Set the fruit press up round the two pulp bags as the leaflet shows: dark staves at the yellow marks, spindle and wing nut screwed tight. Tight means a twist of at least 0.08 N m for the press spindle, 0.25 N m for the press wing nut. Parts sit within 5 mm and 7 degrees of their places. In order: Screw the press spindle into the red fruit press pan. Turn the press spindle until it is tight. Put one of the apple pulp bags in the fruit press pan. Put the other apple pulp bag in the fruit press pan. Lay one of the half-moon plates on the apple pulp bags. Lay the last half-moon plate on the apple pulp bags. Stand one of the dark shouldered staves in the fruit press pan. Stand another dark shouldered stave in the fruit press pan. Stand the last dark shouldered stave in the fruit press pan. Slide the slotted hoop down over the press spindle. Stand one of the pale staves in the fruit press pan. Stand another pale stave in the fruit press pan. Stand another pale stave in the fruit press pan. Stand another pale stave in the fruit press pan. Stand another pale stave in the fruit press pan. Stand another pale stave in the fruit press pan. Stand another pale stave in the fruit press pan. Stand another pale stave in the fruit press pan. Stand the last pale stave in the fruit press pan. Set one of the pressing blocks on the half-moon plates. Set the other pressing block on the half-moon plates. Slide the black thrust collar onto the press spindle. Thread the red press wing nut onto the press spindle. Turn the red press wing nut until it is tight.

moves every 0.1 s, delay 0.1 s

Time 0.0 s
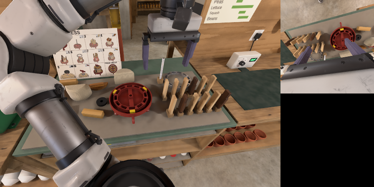C546 R519550327500600500401500487110e441528299

hold
R500497500
R500491500e500491500
R500483500e500482500
R500476500e500477500
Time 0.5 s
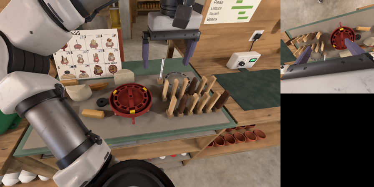C546 R519550327500600499401500487110e441529299

R500474500e501477500
R500475500e501477500
R500477500e501477500
R500479500e500479500
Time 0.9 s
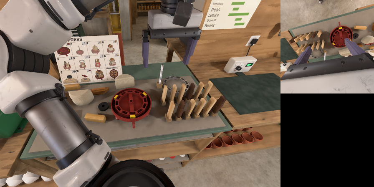C546 R519548328500600500401500487110e442528299

R500485500e498481500
R500493500e498488500
Re499496500
hold
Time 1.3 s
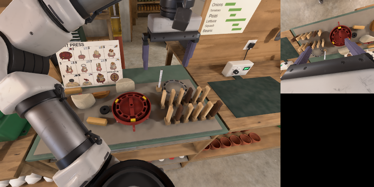C546 R519550328500600499401500487110e441528299

hold
hold
B501500500
B509497500
B522492500
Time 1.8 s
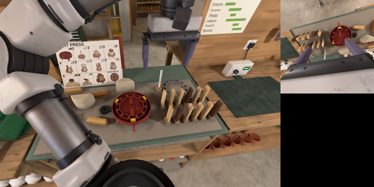C546 R519550328500600500401500487110e441528299

B531489500
B530489500
B519493500
hold
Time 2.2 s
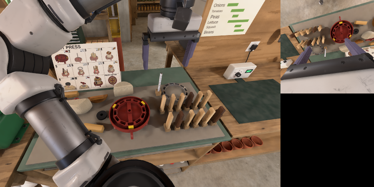C546 R519550327500600499401500487110e441527298

hold
hold
hold
hold
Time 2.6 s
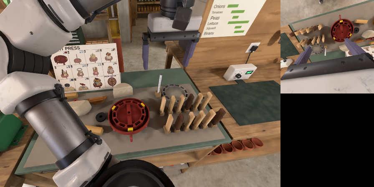C546 R519550328500600500401500487110e441528299

hold
R502505510500497500500
R504512522500493500460
R505516531500481500460e507504511
